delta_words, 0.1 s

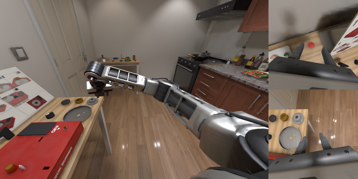R -183 282 436, -17 84 52, 95 0 31, 43. L -742 252 96, -44 86 24, 49 0 87, 61. Base. Camera 1290, 0 49 87, 100 0 0

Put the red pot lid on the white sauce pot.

R right 0 L right 3 down 49 away 2 tipaway 0 close 9 B500500500
